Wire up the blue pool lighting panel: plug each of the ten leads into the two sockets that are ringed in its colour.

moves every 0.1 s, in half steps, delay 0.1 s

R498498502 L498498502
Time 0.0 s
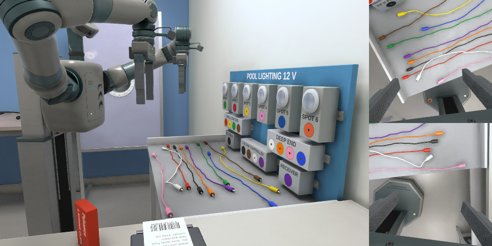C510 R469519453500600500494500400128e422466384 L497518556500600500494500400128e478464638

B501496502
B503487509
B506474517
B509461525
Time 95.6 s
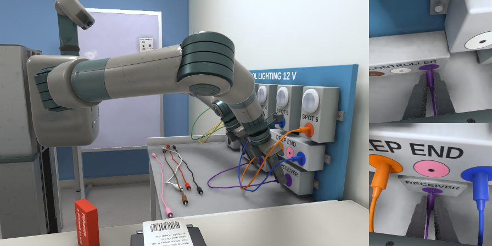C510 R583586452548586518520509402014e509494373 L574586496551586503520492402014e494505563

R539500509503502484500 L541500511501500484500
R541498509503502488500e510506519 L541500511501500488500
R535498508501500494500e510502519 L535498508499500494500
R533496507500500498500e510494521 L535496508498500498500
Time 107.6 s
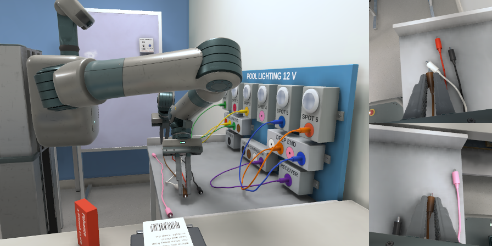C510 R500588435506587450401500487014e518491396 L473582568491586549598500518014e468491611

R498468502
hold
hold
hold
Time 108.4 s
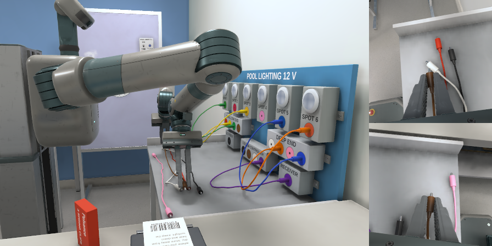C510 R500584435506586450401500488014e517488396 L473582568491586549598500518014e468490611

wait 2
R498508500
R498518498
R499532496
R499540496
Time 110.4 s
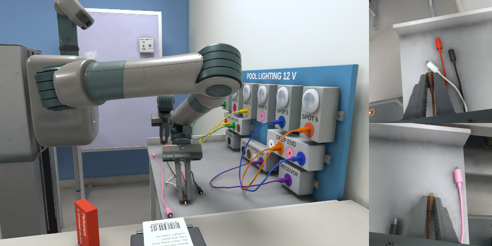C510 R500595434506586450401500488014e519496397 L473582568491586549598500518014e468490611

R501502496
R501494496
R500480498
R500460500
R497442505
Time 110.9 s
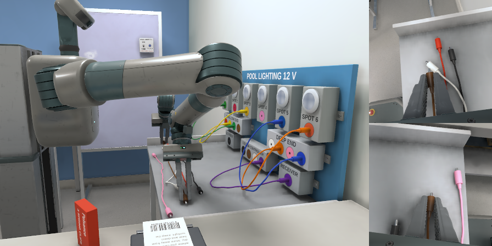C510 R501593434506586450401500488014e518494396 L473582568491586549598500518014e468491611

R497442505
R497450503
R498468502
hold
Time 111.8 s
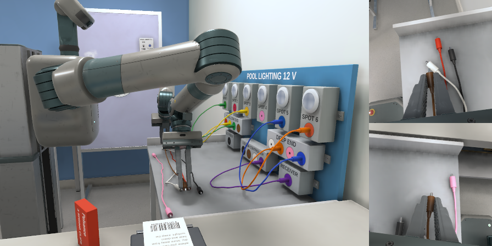C510 R500584434506586450401500488014e517489395 L473582568491586549598500518014e468490611

R499532496
R499542494
R499544494
R499540496e505526505
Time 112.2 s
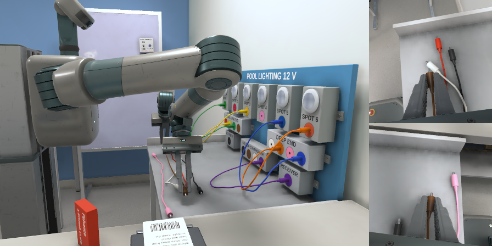C510 R501590434506586450401500488014e518493395 L473582568491586549598500518014e468490611

R498530498502500500500
R498520500502500500512
R498512500
R498506500500500500500
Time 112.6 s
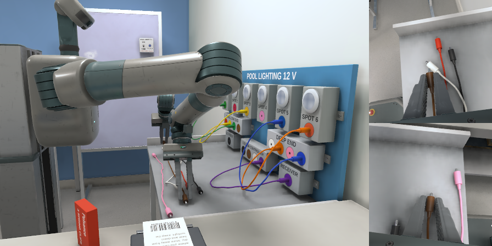C510 R501594433506587450401500488026e518496395 L473582568491586549598500518014e468490611

hold
hold
hold
R499502504
R498504508500502500474
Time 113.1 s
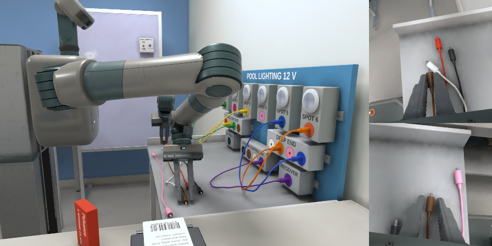C510 R501595433506586450401500488026e518496396 L473582568491586549598500518014e468490611

hold
hold
hold
hold
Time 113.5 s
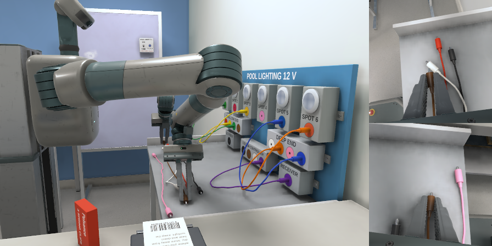C510 R501595434506586450401500489014e519496397 L473582568491586549598500518014e468490611

R497492503
R497480503
R497458503
R497444503
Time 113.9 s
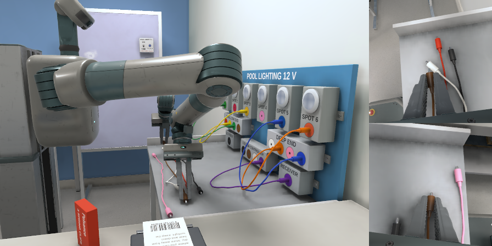C510 R501593435505587450401500489014e518495396 L473582568491586549598500518014e468491611

R497442503
R497450503
R498468502
hold
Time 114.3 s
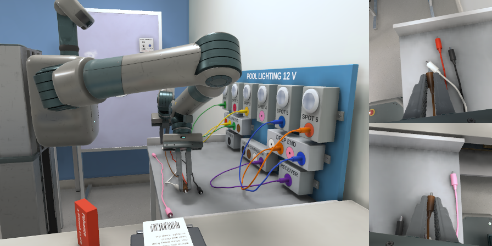C510 R501585435506587450401500489014e517489395 L473582568491586549598500518014e468490611

hold
hold
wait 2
R500488502500496498500 L500492498500504500500
R501478506500490498500 L505482497500510500500
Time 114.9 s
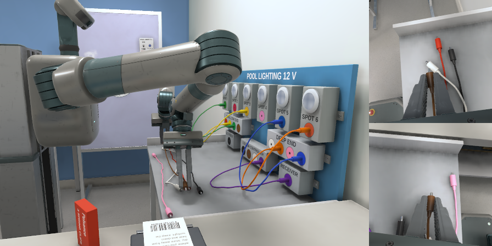C510 R501584435505586450401500489014e517489395 L473582568491586549598500518014e468490611

R503458515501480496500e497464512 L511464496500520500500
R507440522501470496500e494450517 L520448494500528500500
R513426534501460494500e493440525 L530434492500536500500
R517420543501456494500e490436527 L541426491500542500500
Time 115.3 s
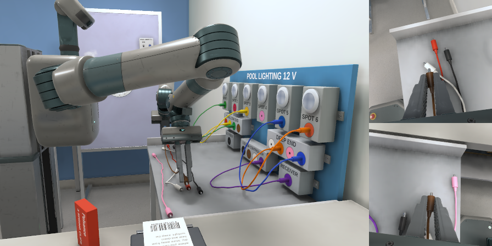C510 R502577438513587452403502477014e516482398 L475577567497587550600500507014e467485611

R521422554501452494500e491438533 L550424488500544500500
R525426563501452494500e490442535 L556426486500546500500
R528432570504450493500e490448535 L565432485500546500500
R531438574504452493500e490454535 L569436484500546498500
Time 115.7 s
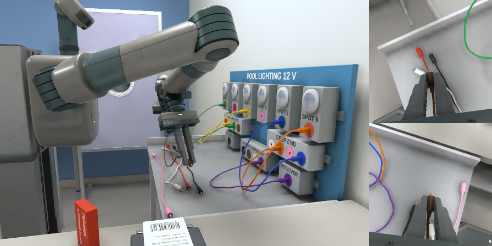C510 R505565446527586458412505453014e515472403 L484565565508587549598500482014e465476610

R532444579504450493500 L573444483500546498500
R533450581502450492500 L576450482500546498500
R535456583502450492500 L580456481500548500500
R537460586502450492500 L582460481500548498500
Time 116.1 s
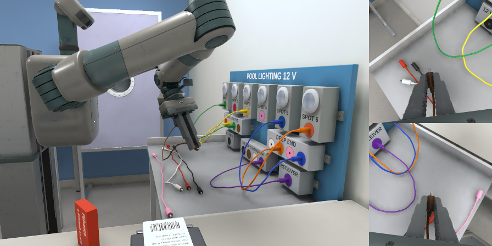C510 R511557459541586468428509431014e513466409 L495557563521587545591500458014e463472611

R538466590504452493500 L584466481500548498500e491490504
R538472590504452493500 L584472480500546498500e493492503
R537478592504450493500 L584478480500546498500
R539484592504450493500e502500517 L587482478500546498500
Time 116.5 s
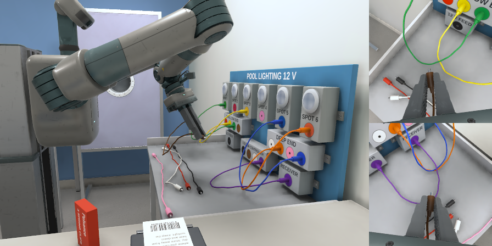C510 R517552473551584482449512415014e513464413 L509552560532587539577500436014e461470611

R539488592504450493500e503504515 L587486478500548498500
R539492592504450493500e505508513 L587490478500548500500
R539494592504450493500 L588494480500548500500
R539496592504450493500 L588496480500546500500
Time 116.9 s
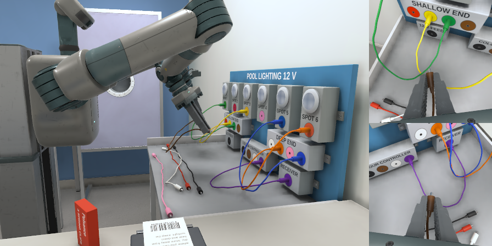C510 R523550488556583498475515404014e514465416 L523550557540587529558500419014e461471612

R539498592504450493500 L588498480500546498500
R540500591504450493500 L584498480500546498500
R541512585504454493500 L578502480498544498500
R545528577503460495500 L567508484498538498500
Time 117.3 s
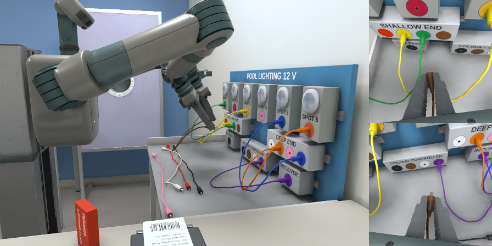C510 R530550503558580514502516401014e515468417 L537550554546587518536501407014e462475612

R551552564503470495500 L552516489498528498500
R560574552503480497500e520566519 L538520494500518498500
R567590541 L525522497
R572600536 L517522498
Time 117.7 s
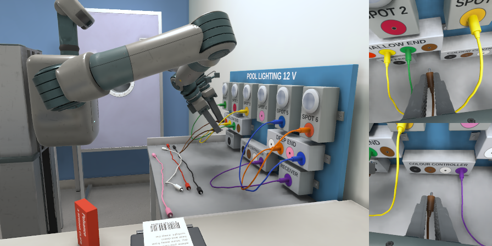C510 R538559514556579525519517403014e518477420 L546553553549587511521500402014e464479613

R573606532 L514522501
R573606532 L512522501e509512496
R567598529 L512524501e511516494
R558584525 L512524501e512514492
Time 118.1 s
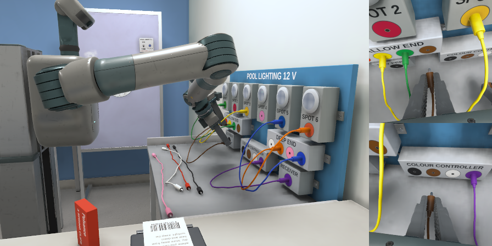C510 R550575520556579526520517404014e521491425 L548557553549587510520500402014e465481612

R542562515 L512522501
R527542510 L510518500
R516520503
R506510501
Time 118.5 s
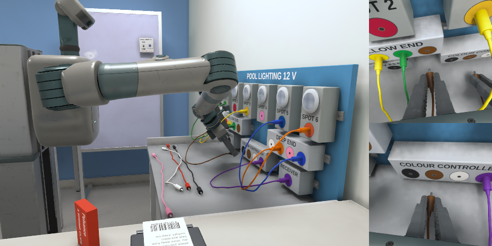C510 R557585523556579526520517404014e522497428 L551561553549587510520500402014e466482611

hold
hold
hold
R510498500 L510498500
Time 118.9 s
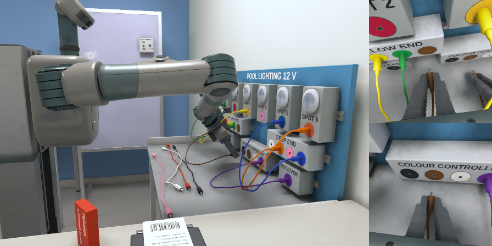C510 R558586523556579526520517404014e522498428 L551561553549587510520500402014e466483611

R524496503 L524498503
R541496507 L541498507
R552496507 L551498509
R549498509500500498500 L549498509500502498500
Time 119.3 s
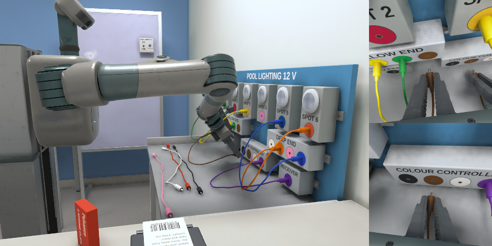C510 R563586524556579525520517403014e522498429 L556561554549587510520500402014e468484610

R541498507 L541498507
R534498505501500496500 L534498505501500494500
R530498504501502494500 L532498505502500492500
R536500506503502488500 L534500505503500488500
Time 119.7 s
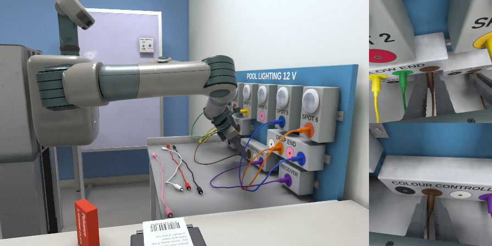C510 R569586525557578525520517403014e522499431 L562561555550586510520500402014e470485608

R540502507503502484500 L538500506503500484500
R538500506503502488500 L536498506501500488500
R536500506503500495500 L534498505500500492500
R535498508502500500500 L534496505498500498500
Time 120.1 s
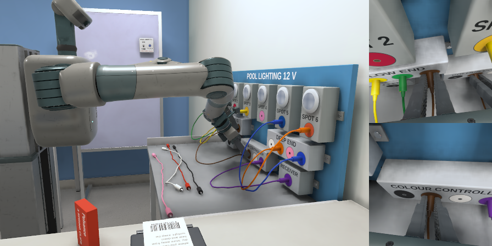C510 R570586525560576525519517403014e522501432 L563561556552585511520500402014e471486607

R533498507502500502500 L532496505500500500500
hold
R533498507503500497500
hold
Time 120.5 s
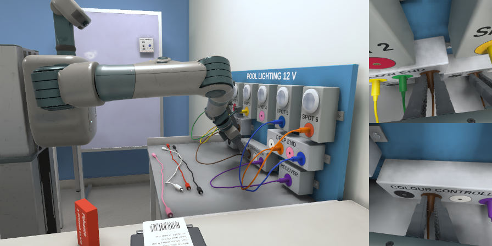C510 R570586525557578525519517403014e522500432 L564561556549587510520501402014e472486606

L532496505500500492500
hold
hold
hold
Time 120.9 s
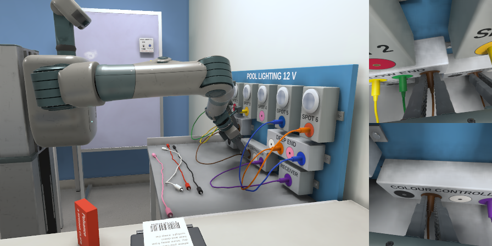C510 R570586525557579525519517403014e522500432 L564561556548587510520501402014e472486606

R527498506503500497500e499494504 L526498504
R518498504 L518498504500500492500
R510498502 L508498502
R502498500502500498512 L502500500499500494512
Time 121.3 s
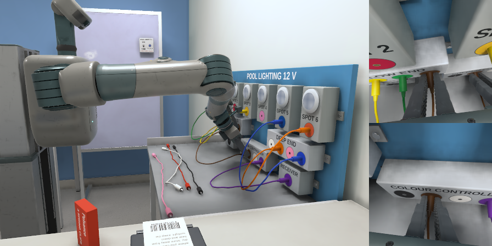C510 R570586525557579525520517403014e522499432 L564561556548587510520500402014e472486606

R500498500 L500500500
hold
L498500500500500498500
R499496504
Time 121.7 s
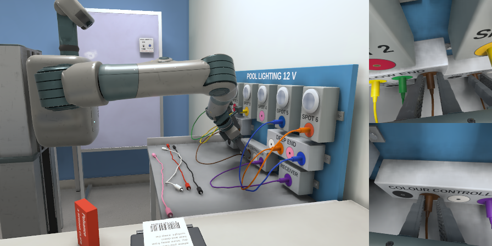C510 R571586525557578525519517403026e522498431 L564561556550586510520500402026e471485607

R494490501 L494494499e501492496
R486480497 L490488498
R468460487 L485478495
R448436476 L477474493
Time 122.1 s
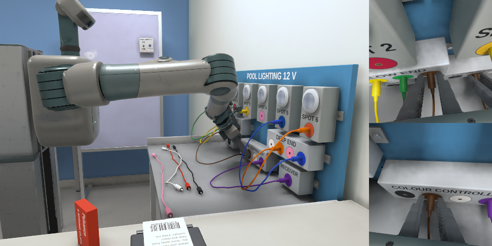C510 R569584525557578526520517403026e522496430 L563560556550586510520500402026e470484608

R429416470 L475472493
R418402464 L475474494
R412396462 L473478494
R410396460498502502496 L472480496500498500500
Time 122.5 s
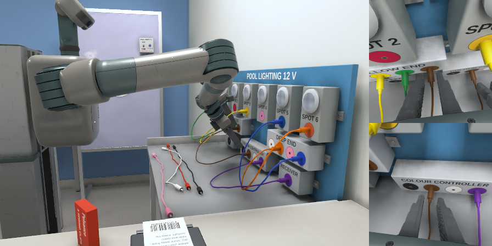C510 R557570520557578526520518404026e520486423 L559557555550586510520500402026e468481609

R415412457498506502500 L466484499500490500500
R422432456498510502500e484440478 L458488503500482500500
R433462453497514503500e489460485 L447494509500470500500
R441484450497518503500e493476494 L438500513500460500500
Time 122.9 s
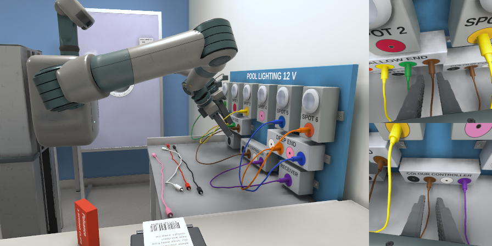C510 R545558513558578523516517403022e518476419 L553555555549586514528500404026e467479610

R448502448497522505500e496490499 L431504516500452500500
R452510449497524505500e500496502 L428506519500450500500
R454514449497524505500e499498504 L426506519500448500500
R454514449497524503500 L426506519500448500500
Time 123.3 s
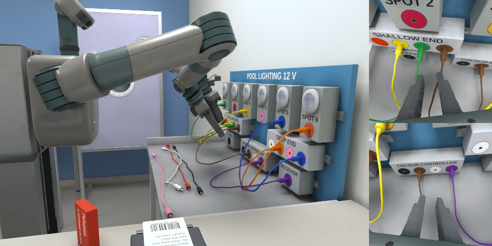C510 R537559505558580515503516401022e517474419 L543556558544586526552499415026e467477609

R454516449497524503500 L426508519500448502500
R454516447497524505500 L426510519502448502500
R456516447497524505500 L426512519502448502500
R456516447495524505500 L426514519502446500500
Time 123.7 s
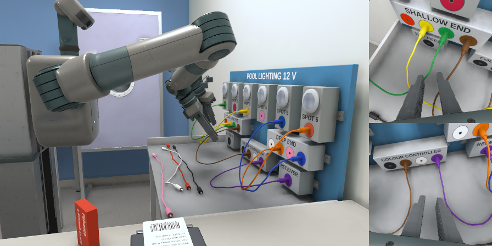C510 R530562497557582506490515402022e517474419 L531557561534586537574499433026e468477608

R456514449495524505500 L428516521500446500500
R455514451495524505500 L428516521500446500500e508504493
R455514451497524503500 L428518519500448500500
R456514449497526503500 L429520517500448500500
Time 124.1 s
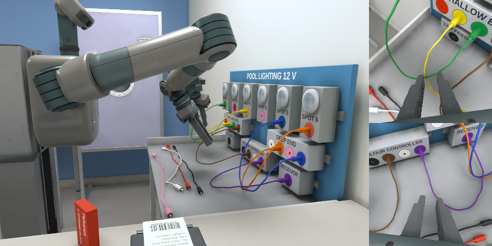C510 R524564489556583497477512403022e518475420 L520560565522586545591499457026e469478607

R456514449497526503500 L429522517500448502500
R458514450497524505500 L428522519500448502500
R457514452497524505500 L428522519500448502500
R457514452497524505500 L428522519500448500500
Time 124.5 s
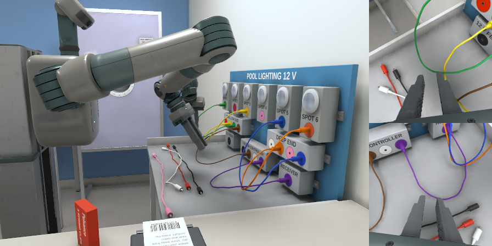C510 R517567482553584489464510407022e518476421 L509564568508587549599499485026e469480608

R455516451497524505500 L428524519502448500500
R457520452497524505500e503512507 L431526518500448500500
R459524452495524503500 L433528518500446500500
R459528452495524503500 L435532517500446500500
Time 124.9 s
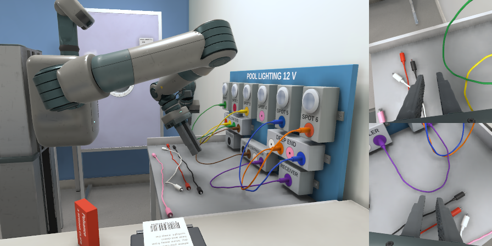C510 R510570474548585481452507413022e519478422 L498568571494587550599499514026e468484610

R459534454497524503500 L435534517500448502500e490528518
R461536455497524505500 L435538517500448502500e485526523
R460538457497524505500 L437538515500448500500
R462536457497526505500 L437540515500448500500
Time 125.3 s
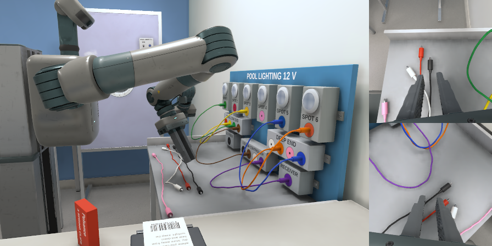C510 R504575467543586473440505420022e520483422 L488575573479587546591500541026e465488614

R462536457497526505500 L437540515500448500500
R462536457497524505500 L439540515500448500500
R464536459497522503500 L442540514500450500500
R465532462497520503500 L446536513500454500500
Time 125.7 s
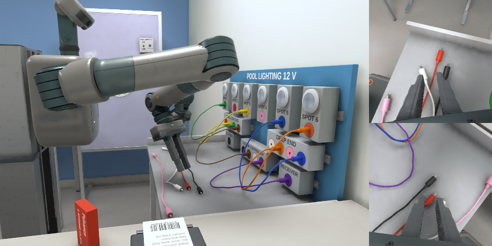C510 R499581460537587466430502429022e521489422 L479581576468587538576500565026e461493619

R472526469497516503500 L457528511500464500500
R480518477498512502500 L468520507500474500500
R488510487500508502500
R493504492
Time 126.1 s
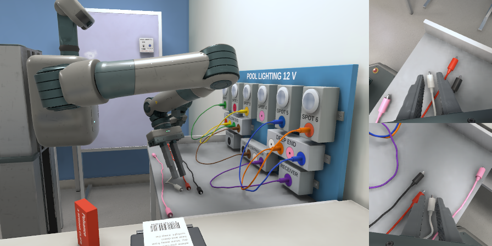C510 R495585457533586462425500434022e521493421 L473585578462587532563500577026e457496623

R497500497500502500500
L498498500500498500500
hold
L498498500
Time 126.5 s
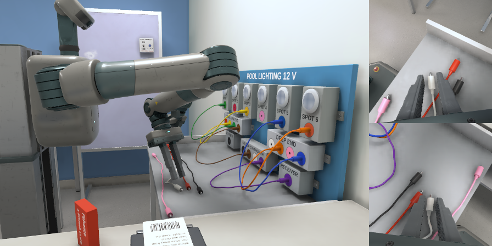C510 R495585456533586462424500435022e522493422 L472586578461587531562500578026e456497624

R498500498 L498500498
R498508498 L499506496
R499520496500498500500 L499514496500502500500
R499532496500496500500 L501526496
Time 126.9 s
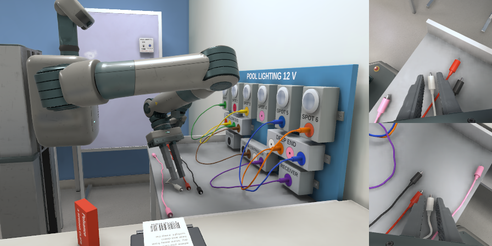C510 R495586456533586462424500435022e522494422 L472587578461587531562500578026e457497623

R499542496 L501534496
R499540496500496500500 L501534496500502500500e512514492
R497536497 L498530498
R498526498 L498522498
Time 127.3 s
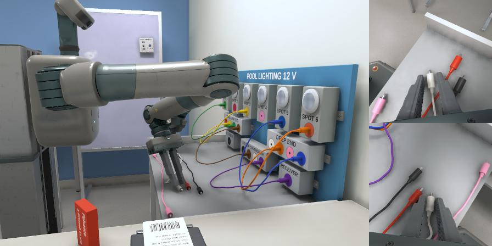C510 R495593456533586462426500433022e522500422 L473592577461587532563500578026e458500622

R498518498e500512502 L498516498
R498510498e500502502 L498510498
hold
hold
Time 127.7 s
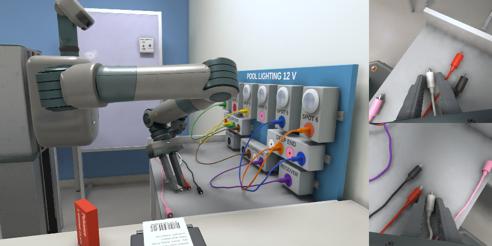C510 R495595456534586462426500433022e522501423 L473594577461587532563500577026e459501622

R498502500502500500478 L498498498500500500474
hold
hold
hold
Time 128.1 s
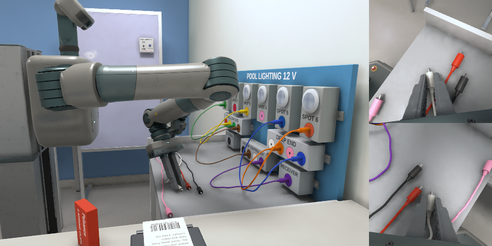C510 R495595456534586463426500433014e522501423 L473594577461587532563500577014e459501622

hold
R498492500 L500488498
R498478500500500500500 L500474498
R496458501 L503456497
R494442501 L501442496
